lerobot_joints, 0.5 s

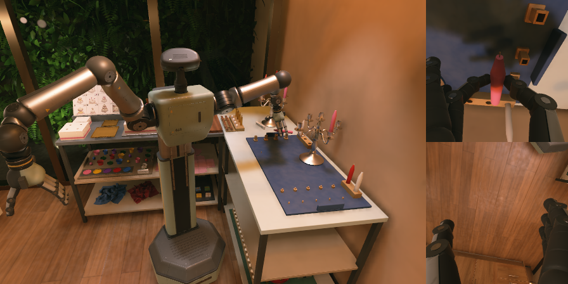R joints 149 17 122 83 40 61 68, 439 -630 361, 0 0 -100, 0 100 0, 126, tips 0 -75 145, 23 74 147, 0 74 147, -23 74 147. L joints 138 61 75 96 60 4 87, -20 762 123, 9 22 -97, -95 32 -2, 15, tips 0 18 145, 23 -85 143, 0 -15 146, -23 -78 145. Torso joints 777. Base. Camera 1221 -414 914, -78 40 -48, 45 89 1
{"right_j1.pos": 148.7, "right_j2.pos": 17.0, "right_j3.pos": 121.7, "right_j4.pos": 82.6, "right_j5.pos": 39.5, "right_j6.pos": 60.9, "right_j7.pos": 67.7, "right_grip.pos": 100, "right_thumb_x.pos": 0.0, "right_thumb_y.pos": -75.3, "right_thumb_z.pos": 145.1, "right_index_x.pos": 23.0, "right_index_y.pos": 73.6, "right_index_z.pos": 146.7, "right_middle_x.pos": 0.0, "right_middle_y.pos": 73.6, "right_middle_z.pos": 146.7, "right_ring_x.pos": -23.0, "right_ring_y.pos": 73.6, "right_ring_z.pos": 146.7, "left_j1.pos": 138.2, "left_j2.pos": 60.7, "left_j3.pos": 75.3, "left_j4.pos": 96.4, "left_j5.pos": 60.4, "left_j6.pos": 4.4, "left_j7.pos": 86.7, "left_grip.pos": 12, "left_thumb_x.pos": 0.0, "left_thumb_y.pos": 17.8, "left_thumb_z.pos": 144.5, "left_index_x.pos": 23.0, "left_index_y.pos": -84.7, "left_index_z.pos": 142.5, "left_middle_x.pos": 0.0, "left_middle_y.pos": -15.1, "left_middle_z.pos": 146.5, "left_ring_x.pos": -23.0, "left_ring_y.pos": -78.4, "left_ring_z.pos": 145.0, "t1.pos": 776.5, "forward.pos": 0.0, "left.pos": 0.0, "turn_left.pos": 0.0}

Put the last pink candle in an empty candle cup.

{"right_j1.pos": 148.7, "right_j2.pos": 17.1, "right_j3.pos": 121.7, "right_j4.pos": 82.6, "right_j5.pos": 39.5, "right_j6.pos": 60.8, "right_j7.pos": 67.7, "right_grip.pos": 100, "right_thumb_x.pos": 0.0, "right_thumb_y.pos": -75.3, "right_thumb_z.pos": 145.1, "right_index_x.pos": 23.0, "right_index_y.pos": 73.6, "right_index_z.pos": 146.8, "right_middle_x.pos": 0.0, "right_middle_y.pos": 73.6, "right_middle_z.pos": 146.8, "right_ring_x.pos": -23.0, "right_ring_y.pos": 73.6, "right_ring_z.pos": 146.8, "left_j1.pos": 139.1, "left_j2.pos": 60.8, "left_j3.pos": 69.2, "left_j4.pos": 82.1, "left_j5.pos": 70.9, "left_j6.pos": 23.4, "left_j7.pos": 83.3, "left_grip.pos": 0, "left_thumb_x.pos": 0.0, "left_thumb_y.pos": -4.4, "left_thumb_z.pos": 134.5, "left_index_x.pos": 23.0, "left_index_y.pos": -78.8, "left_index_z.pos": 144.4, "left_middle_x.pos": 0.0, "left_middle_y.pos": 18.0, "left_middle_z.pos": 128.4, "left_ring_x.pos": -23.0, "left_ring_y.pos": -77.6, "left_ring_z.pos": 144.9, "t1.pos": 776.6, "forward.pos": 0.0, "left.pos": 0.0, "turn_left.pos": 0.0}
